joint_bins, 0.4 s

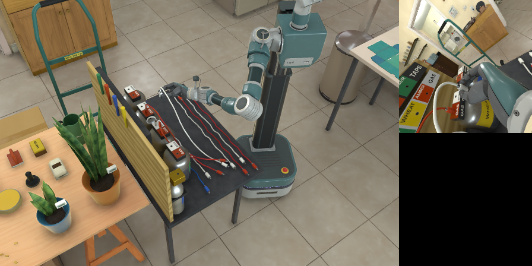R joints 72 13 136 119 54 -38 -25, 87 -641 953, 29 -95 -12, -95 -27 -12, 11, tips 14 31 124, 24 56 126, 6 58 125, -10 43 56, -22 42 51. Torso joints 736. Base. Camera 1500 -564 2334, -64 5 -77, 7 100 1

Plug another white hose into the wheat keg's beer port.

129 140 118 106 125 141 116 0 128 128 128 128 128 128 128 128 128 128 128 128 128 128 128 129 128 128 128
